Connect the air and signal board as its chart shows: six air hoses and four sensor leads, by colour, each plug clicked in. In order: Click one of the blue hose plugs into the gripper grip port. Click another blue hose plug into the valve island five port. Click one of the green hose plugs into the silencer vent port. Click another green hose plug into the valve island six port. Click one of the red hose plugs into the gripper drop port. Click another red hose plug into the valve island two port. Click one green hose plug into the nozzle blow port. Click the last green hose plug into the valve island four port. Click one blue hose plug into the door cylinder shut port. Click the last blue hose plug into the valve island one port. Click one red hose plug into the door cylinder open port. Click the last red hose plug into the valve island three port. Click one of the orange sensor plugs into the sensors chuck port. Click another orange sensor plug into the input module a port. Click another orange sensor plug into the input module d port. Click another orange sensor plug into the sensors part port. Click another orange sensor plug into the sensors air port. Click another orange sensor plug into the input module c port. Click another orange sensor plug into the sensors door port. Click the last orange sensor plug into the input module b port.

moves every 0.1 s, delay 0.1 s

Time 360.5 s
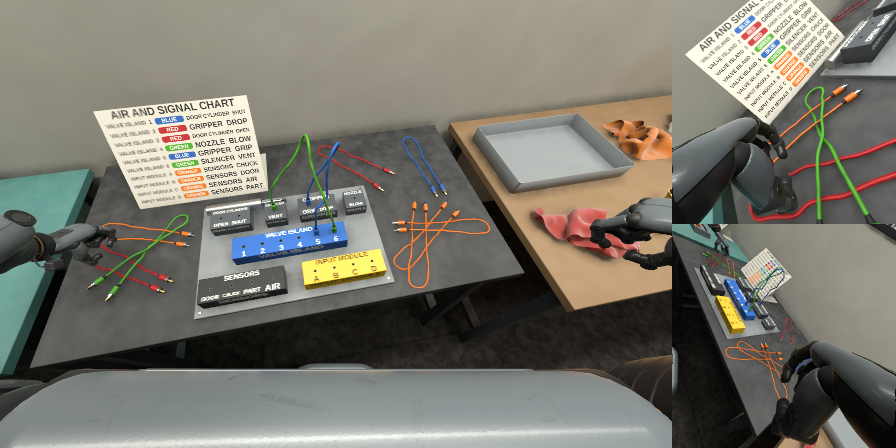C557 R617603303500600501437500577010t517528608i526565609m506543575r487540566e610531204 L337666339500600500485500401009t517472608i525436609m506456575r487459566e373570254 E500557

Lt500497500m500500501r500500501
hold
L501506502t500496498i500504498m500499500r500499500
L502516506t501490496i499510495m500500497r500500497
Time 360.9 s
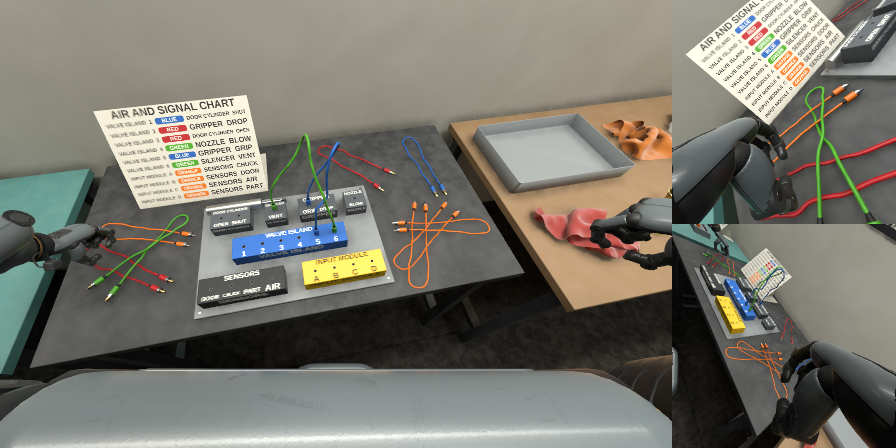C557 R617603303500600501437500577010t517528608i526565609m506543575r487540566e610531204 L337666338500600500485500401009t518473608i525437609m506456575r487460567e373570254 E500557

L503523508500501500500t500499500i500501500m500500499r500500499
L503523508i500496502r500500501
L502521506t499504502m500500502
L502518504m500500501r500500501
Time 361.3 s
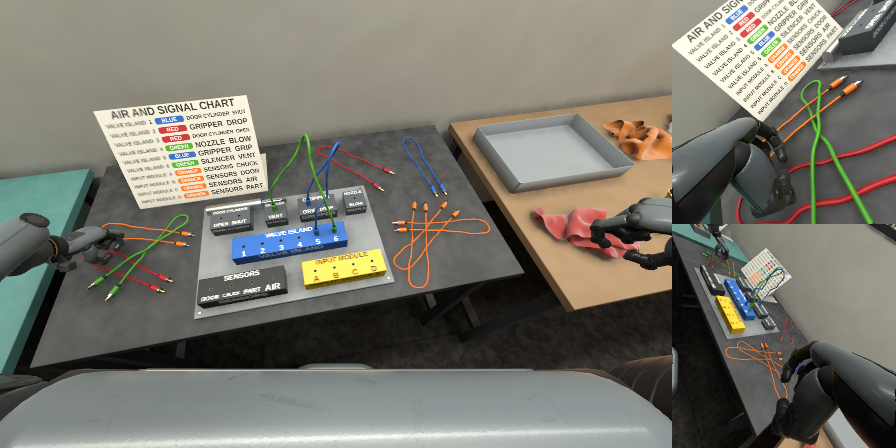C557 R617603303500600501437500577010t517528608i526565609m506543575r487540566e610531204 L338674341500600500485500401004t518469607i525440608m506456574r487460566e377579259 E500557

L501513502
L500509500
L500506499
L501506499499500500500
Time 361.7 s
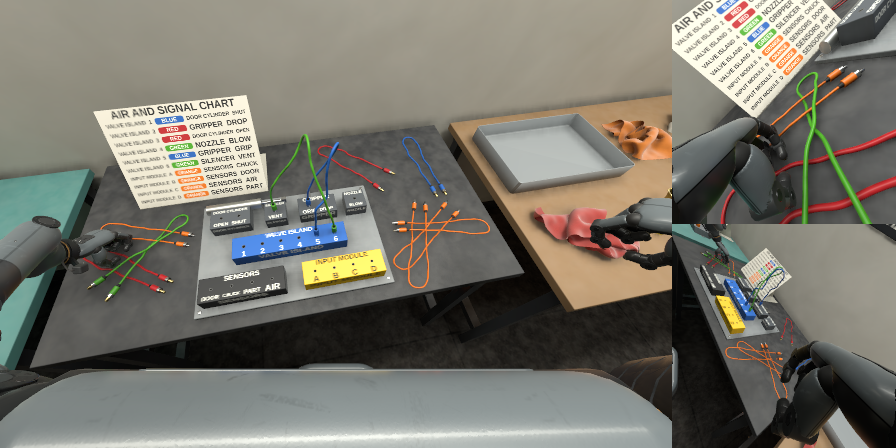C557 R616603303500600501437500577010t517528608i526565609m506543575r487540566e610531204 L338679343500600501485501401007t517470607i525437608m506456575r487460567e381584264 E500557

Lt500500501
hold
hold
L500504499t500496501i500504501
L500502499
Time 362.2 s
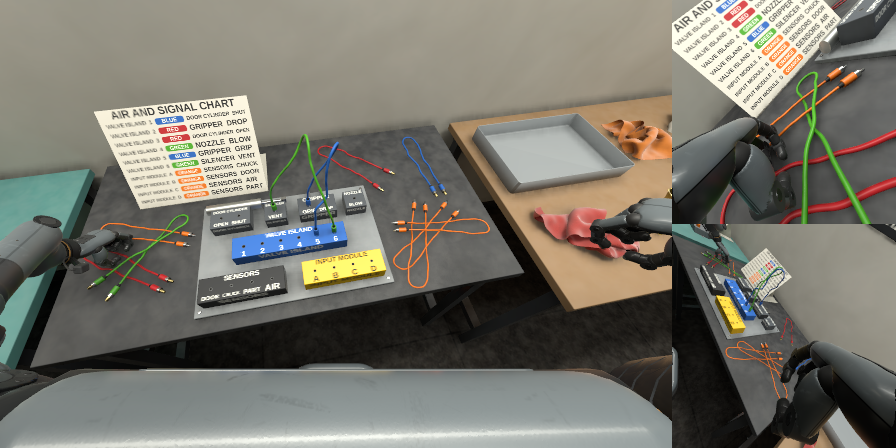C557 R616603303500600501437500577010t517528608i526565609m506543575r487540566e610531205 L338679343500600501485501401006t517470607i525437608m506456575r487460567e381584265 E500557

hold
Lt500498500i500505500
Lt500498500
Li500504500
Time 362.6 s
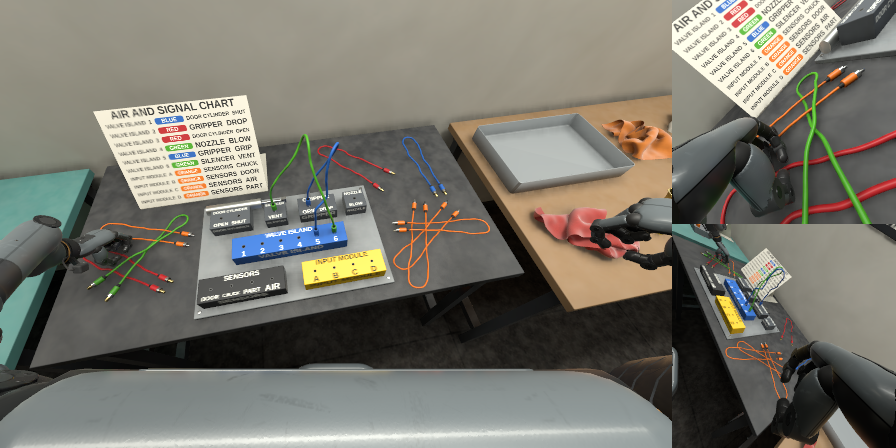C557 R616603303500600501437500577010t517528608i526565609m506543575r487540566e610531204 L338679343500600500485500401001t517466607i525442608m506456575r487460567e381584264 E500557

L500502499t500497501i500504501
Lt500497501i500504501
Lt500497501i500504501
Lt500496500i500505499
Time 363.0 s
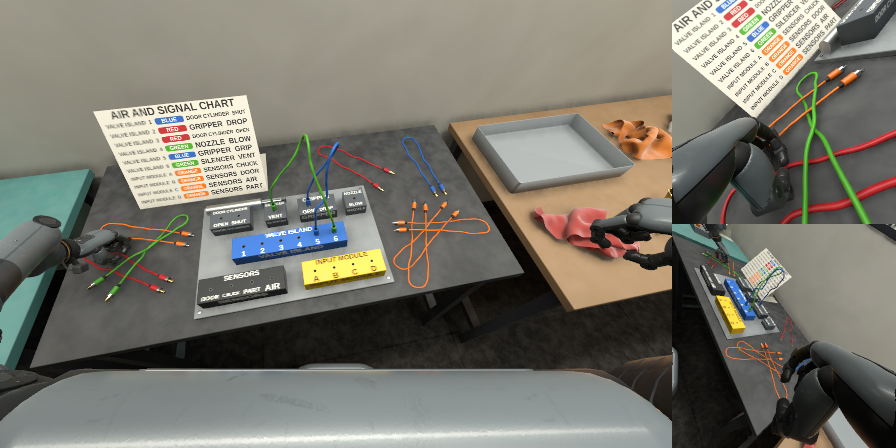C557 R616603303500600501437500577010t517528608i526565609m506543575r487540566e610531204 L338679343500600500485500401000t517464608i524447609m506456575r487460567e380584264 E500557

Lt500495500i500503499
Lt500498499i500503498
Lt500495497i499505496m500500497r500500498
L500503500t500493496i499508495r500500497
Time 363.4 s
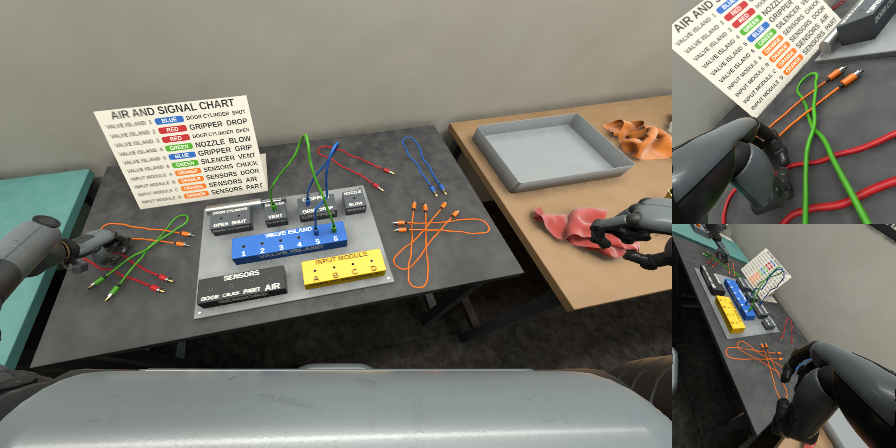C557 R616603303500600501437500577010t517528608i526565609m506543575r487540566e610531204 L338679343500600500485500401000t518463608i524447610m506456575r487460567e380584264 E500557

L500499500t501493497m500500497e497494499
L500494499500500501500m500500497r500500497
L499487500500500502500m500500497r500500497
L499481500500500502500m500500497
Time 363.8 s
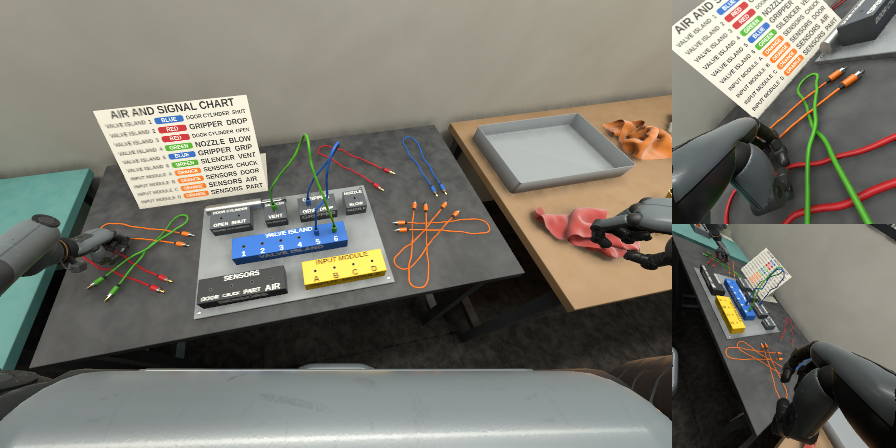C557 R617602303500600500437500577010t517528608i526565609m506543575r487540566e610531204 L338677342499600500485500401000t518464608i524448609m506456571r487460563e379581263 E500557

L499473500501500503500m500500497r500500497
L499466500501500504500m500500497
L499460500501500505500m500500497r500500497
L500457500501500506500m500500497r500499497
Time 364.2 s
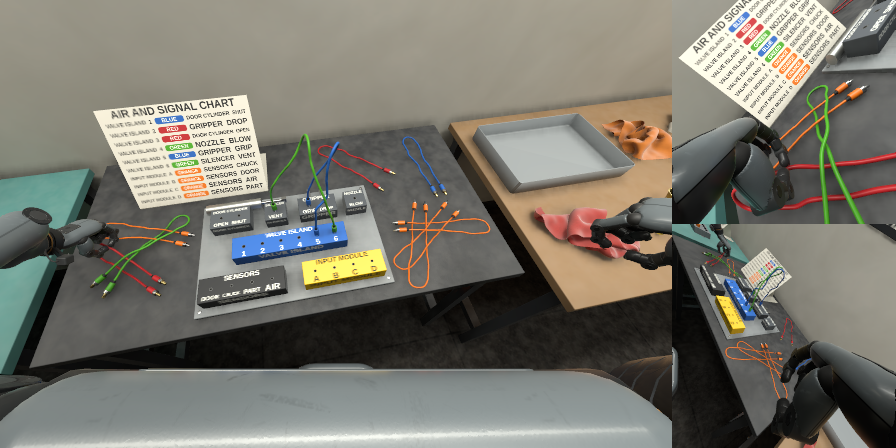C557 R617602303500600501437500577010t517528608i526565609m506543575r487540566e610531204 L337665343494600501485500401000t518464608i524448610m506456567r487460560e373571256 E500557

L501453500501500506500m500500497
L503451499501501506500m500499498
L506450499501501506500r500499499
L508450499501500505500
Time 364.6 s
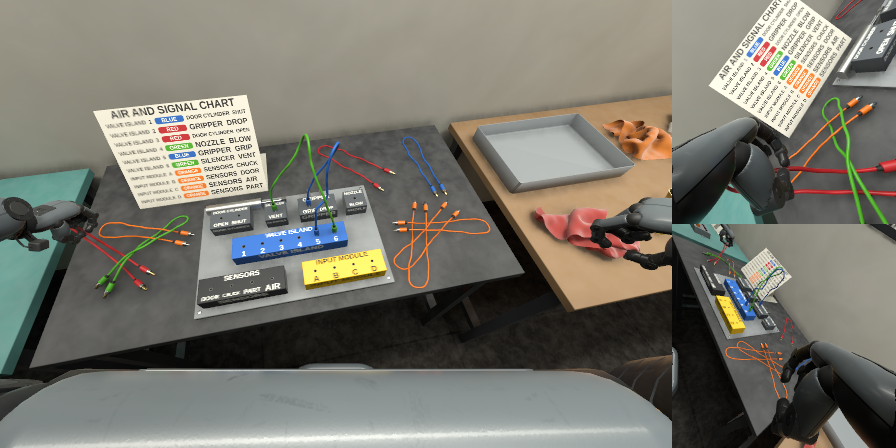C557 R617602303500600501437500577010t517528608i526565609m506543575r487540566e610531204 L338644342484599502484500401000t518464608i524448610m506456564r487459557e370550251 E500557

L509451498501500504500r500499499
L511452498500500504500
L514452498500500503500
L516452497500500502500
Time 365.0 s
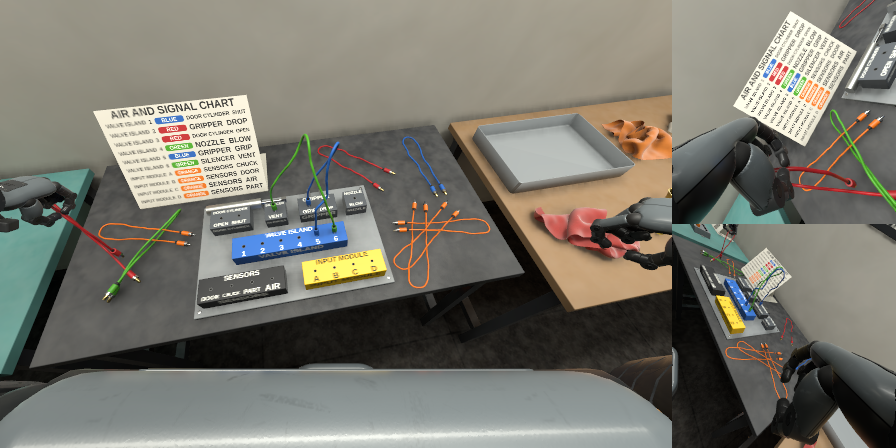C557 R617602303500600501437500577010t517528608i526565609m506543575r487540566e610531204 L342622341477597503485500401000t518464608i524448610m506455564r486457556e373528247 E500557

L517452496500500502500e518461490
L518452496500500502500e519466487
L517452496500500502500e520470486
L517453497e520475484
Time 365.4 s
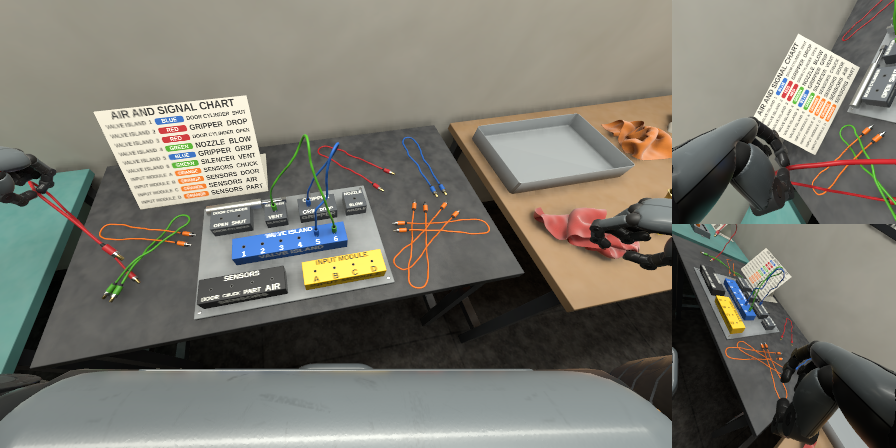C557 R617603303500600501437500577010t517528608i526565609m506543575r487540566e610531204 L349602339473596504485500401000t518464608i524448610m506455564r486457556e381511243 E500557

L517452497500500501500
L517452497500501502500
L517451497500501502500e511491476
L517452497500500502500e504501473
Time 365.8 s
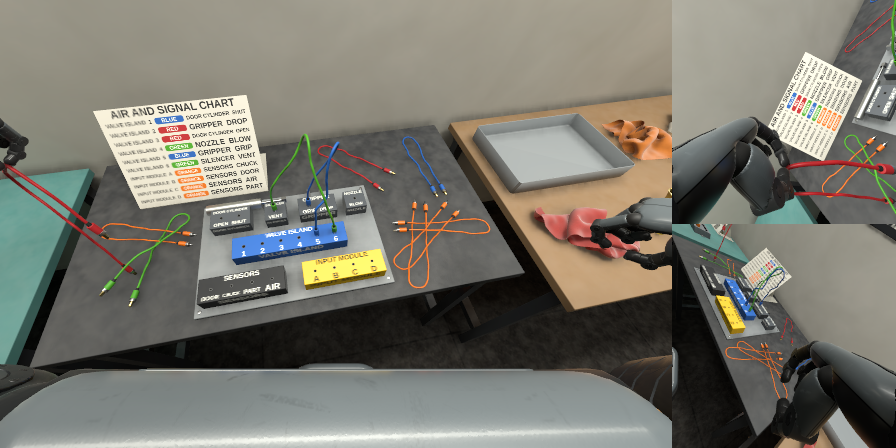C557 R617603303500600501437500577010t517528608i526565609m506543575r487540566e610531204 L356581337470595505485500401000t518464608i524448610m506455564r486457556e391500235 E500557

L515456497500500502500e500507475
L513462497e497510481
L511468499500500501500e496510486
L509474499e496509491
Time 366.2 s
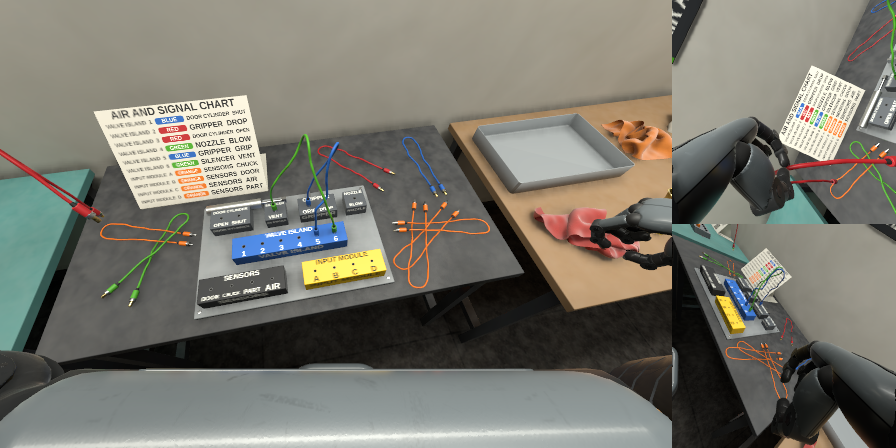C557 R617603303500600501437500577010t517528608i526565609m506543575r487540566e610531204 L363563336468595505485500401000t517464608i524448610m506455564r486457556e392502225 E500557

L507481499500500501500e496507494
L505486499e497505497
L502492500e498503499
L501497500
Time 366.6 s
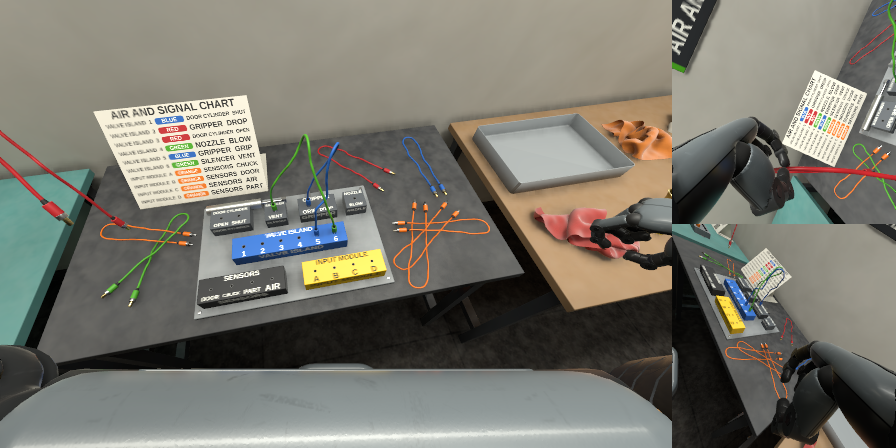C557 R617603303500600501437500577010t517528608i526565609m506543575r487540566e610531204 L366555335466594505485500401000t517464608i524448610m506455564r486457556e390504221 E500557

hold
hold
hold
hold
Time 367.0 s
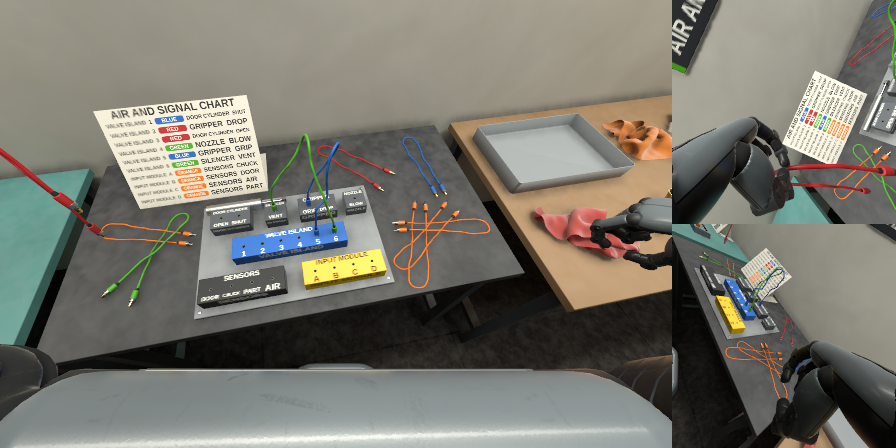C557 R617603303500600501437500577010t517528608i526565609m506543575r487540566e610531204 L366555335467594505485500401000t517464608i524448610m506455564r486457556e390505221 E500557

hold
hold
hold
hold
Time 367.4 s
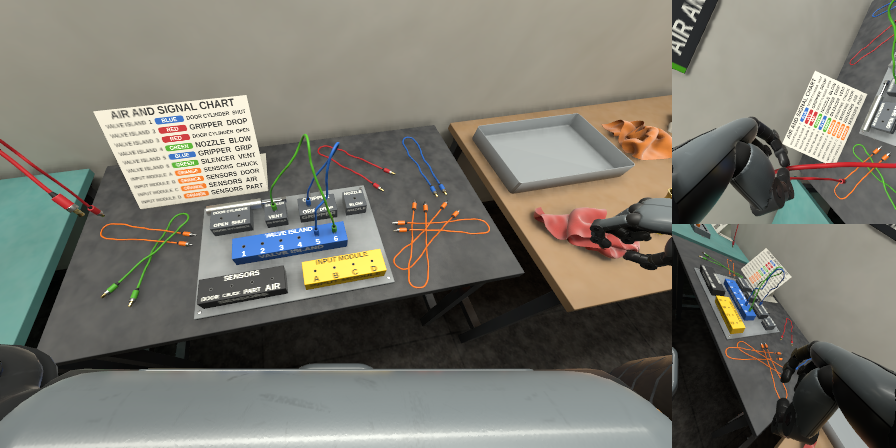C557 R617603303500600501437500577010t517528608i526565609m506543575r487540566e610531204 L366555335467594505485500401000t517464608i524448610m506455564r486457556e390505221 E500557

hold
hold
hold
hold
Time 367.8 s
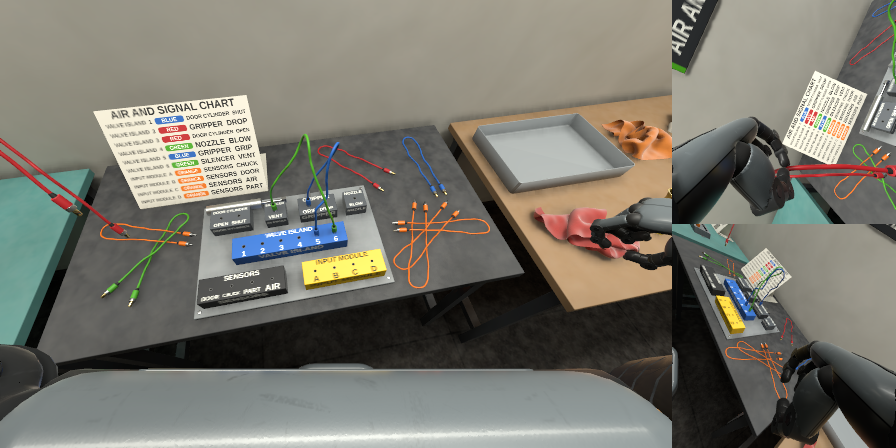C557 R617603303500600501437500577010t517528608i526565609m506543575r487540566e610531204 L366555335467594505485500401000t517464608i524448610m506455564r486457556e390505221 E500557

hold
hold
hold
hold
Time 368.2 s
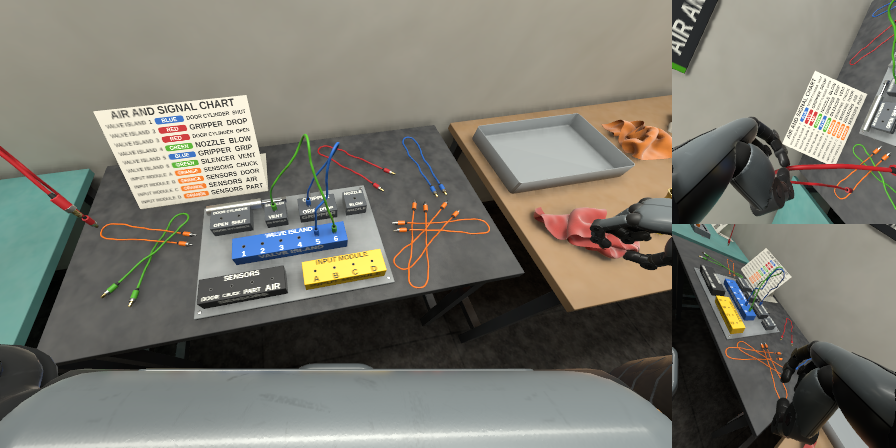C557 R617603303500600501437500577010t517528608i526565609m506543575r487540566e610531204 L366555335467594505485500401000t517464608i524448610m506455564r486457556e390505221 E500557

hold
hold
hold
hold
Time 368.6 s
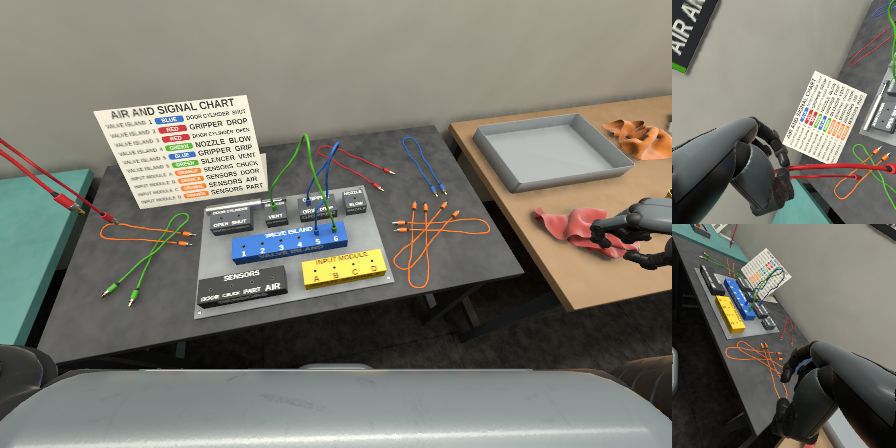C557 R617603303500600501437500577010t517528608i526565609m506543575r487540566e610531204 L366555335467594505485500401000t517464608i524448610m506455564r486457556e390505221 E500557

hold
hold
hold
hold
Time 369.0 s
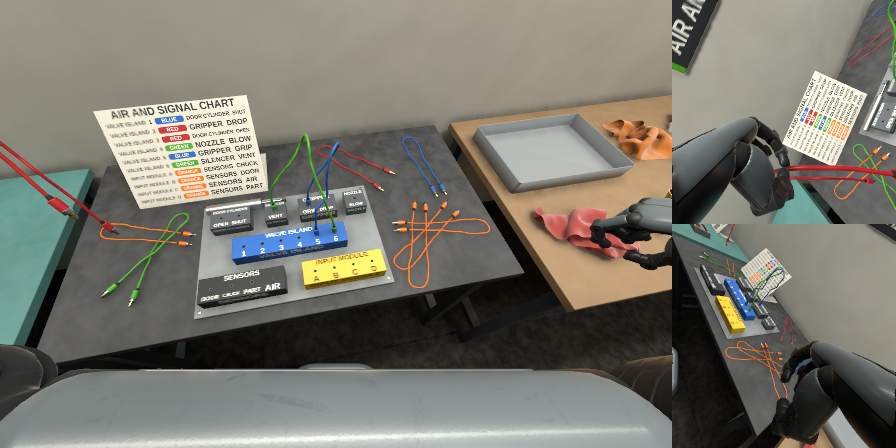C557 R617603303500600501437500577010t517528608i526565609m506543575r487540566e610531204 L366555335467594505485500401000t517464608i524448610m506455564r486457556e390505221 E500557

hold
hold
hold
hold
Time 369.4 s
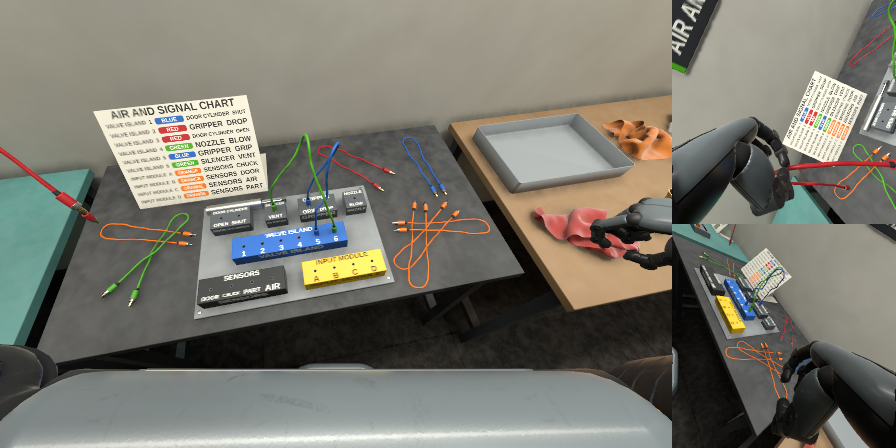C557 R617603303500600501437500577010t517528608i526565609m506543575r487540566e610531204 L366555335467594505485500401000t517464608i524448610m506455564r486457556e390505221 E500557

hold
hold
hold
hold
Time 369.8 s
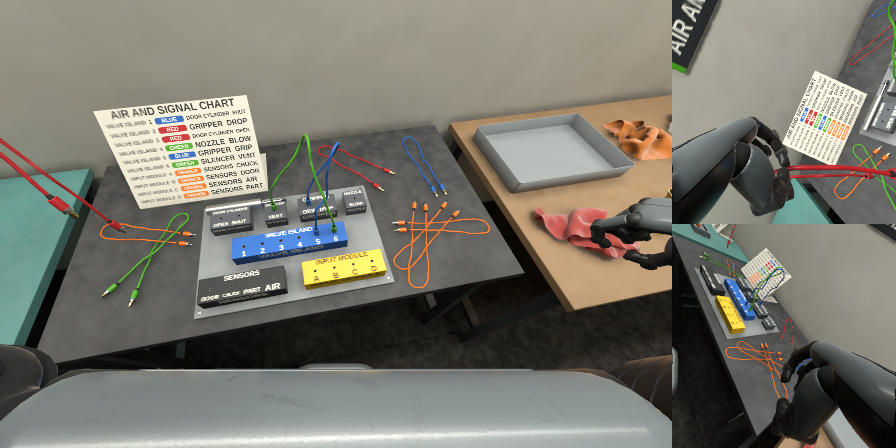C557 R617603303500600501437500577010t517528608i526565609m506543575r487540566e610531204 L366555335467594505485500401000t517464608i524448610m506455564r486457556e390505221 E500557

hold
hold
hold
hold
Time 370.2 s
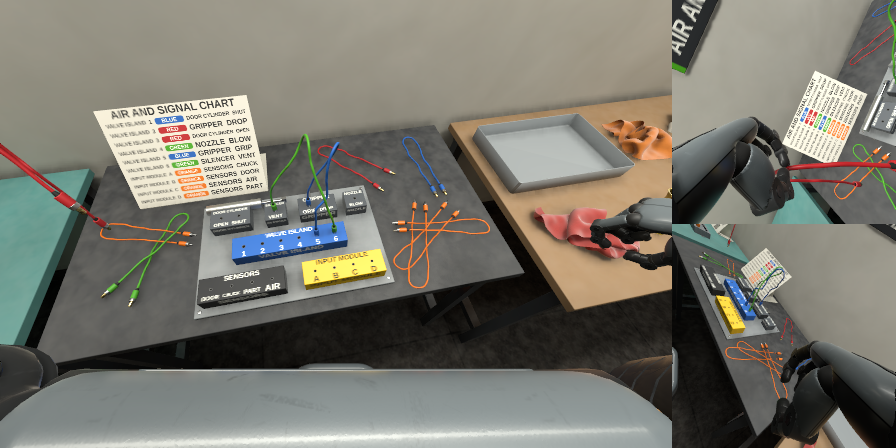C557 R617603303500600501437500577010t517528608i526565609m506543575r487540566e610531204 L366555335467594505485500401000t517464608i524448610m506455564r486457556e390505221 E500557

hold
hold
hold
hold
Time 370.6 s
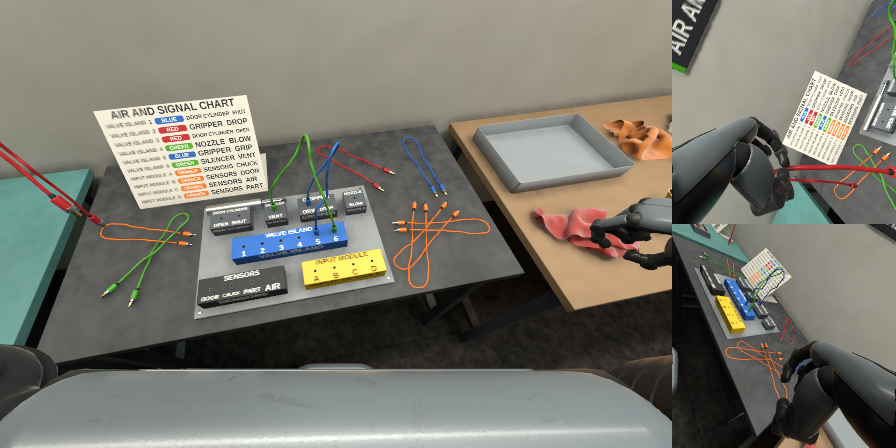C557 R617603303500600501437500577010t517528608i526565609m506543575r487540566e610531204 L366555335467594505485500401000t517464608i524448610m506455564r486457556e390505221 E500557

hold
hold
hold
hold
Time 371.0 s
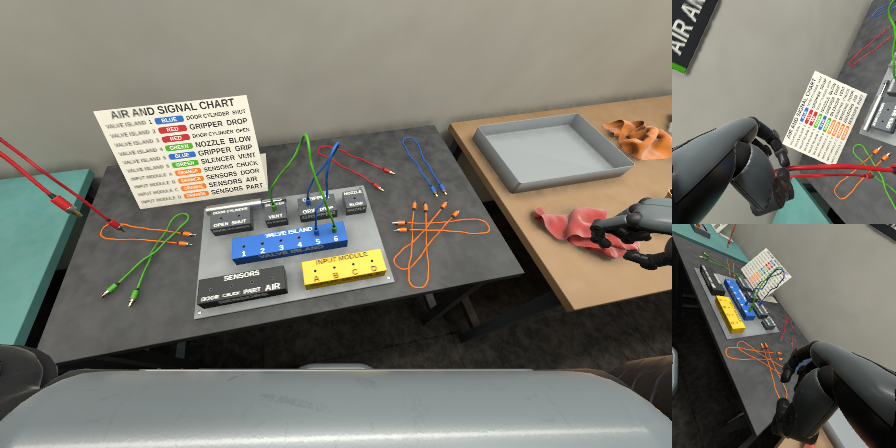C557 R617603303500600501437500577010t517528608i526565609m506543575r487540566e610531204 L366555335467594505485500401000t517464608i524448610m506455564r486457556e390505221 E500557

hold
hold
hold
hold
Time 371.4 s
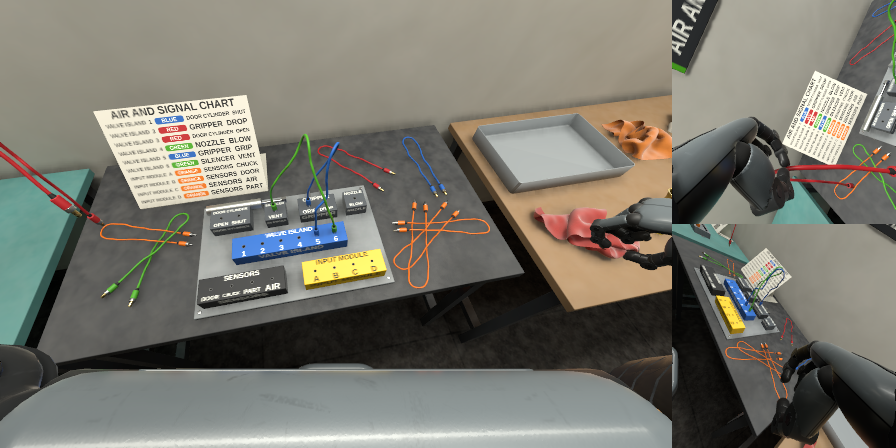C557 R617603303500600501437500577010t517528608i526565609m506543575r487540566e610531204 L366555335467594505485500401000t517464608i524448610m506455564r486457556e390505221 E500557

hold
hold
hold
hold
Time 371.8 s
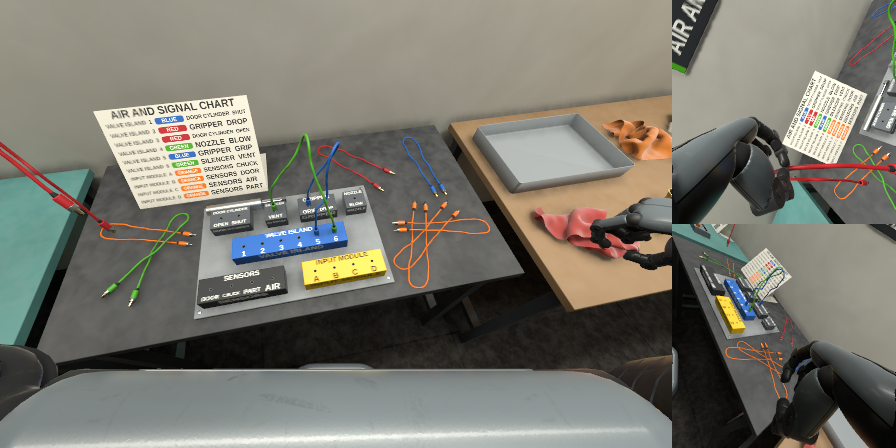C557 R617603303500600501437500577010t517528608i526565609m506543575r487540566e610531204 L366555335467594505485500401000t517464608i524448610m506455564r486457556e390505221 E500557

hold
hold
hold
hold
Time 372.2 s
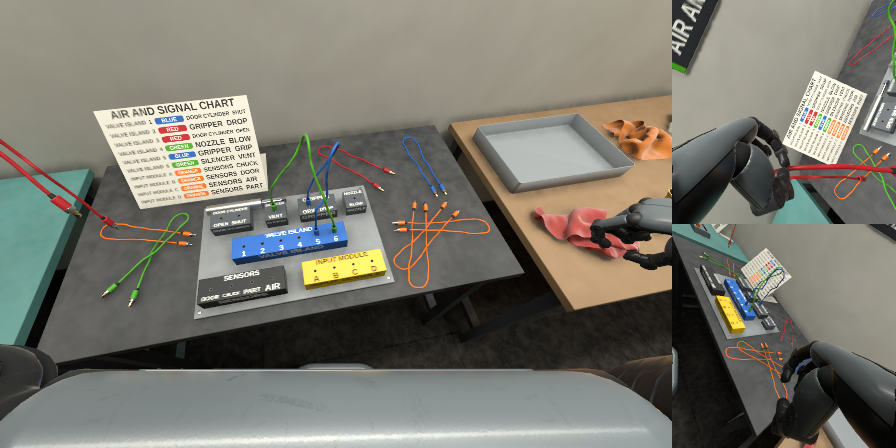C557 R617603303500600501437500577010t517528608i526565609m506543575r487540566e610531204 L366555335467594505485500401000t517464608i524448610m506455564r486457556e390505221 E500557

hold
hold
hold
hold
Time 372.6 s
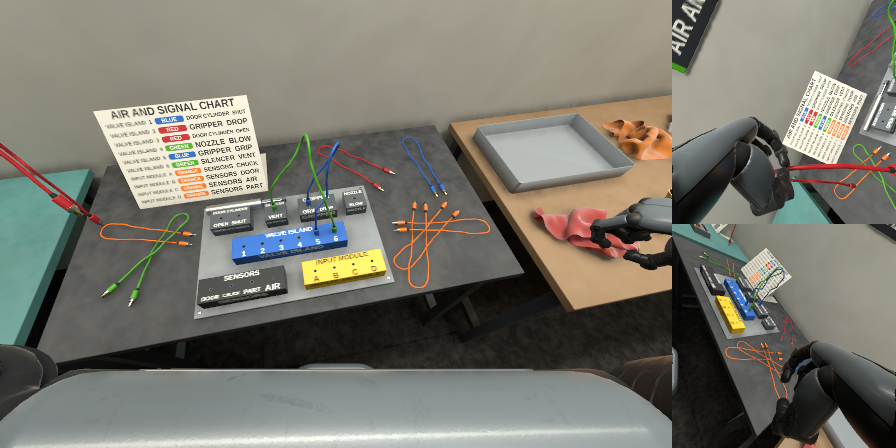C557 R617603303500600501437500577010t517528608i526565609m506543575r487540566e610531204 L366555335467594505485500401000t517464608i524448610m506455564r486457556e390505221 E500557

hold
hold
hold
hold
